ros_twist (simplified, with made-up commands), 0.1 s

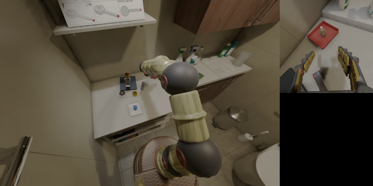R 729 -96 126, 49 -42 -76, -75 -65 -12, 75. Base. Camera 51 176 756, 60 -13 -79, -21 -98 0

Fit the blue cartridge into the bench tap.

twist: {linear: {x: -0.214, y: 0.182, z: -0.009}, angular: {x: 0.52, y: 0.23, z: -0.46}}
gripper: {position: 0.075}
cmd_vel: {linear: {x: 0.000, y: 0.000}, angular: {z: 0.00}}
